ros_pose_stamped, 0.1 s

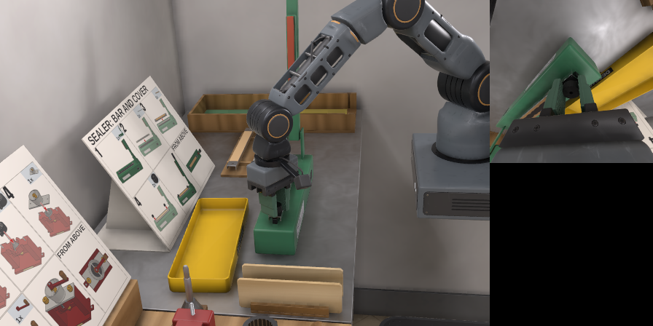R 470 314 949, 0 0 -100, 58 81 0, 24. Base. Camera 271 1387 1559, 21 -88 -42, -98 -20 -8
pose: {position: {x: 0.4703, y: 0.3135, z: 0.9495}, orientation: {x: -0.305, y: -0.952, z: 0.002, w: 0.000}}
gripper: {position: 0.0244}
base: {forward: 0.0000, left: 0.0000, turn_left: 0.000}

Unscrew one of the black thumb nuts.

pose: {position: {x: 0.4697, y: 0.3145, z: 0.9494}, orientation: {x: -0.308, y: -0.952, z: 0.001, w: 0.000}}
gripper: {position: 0.0344}
base: {forward: 0.0000, left: 0.0000, turn_left: 0.001}
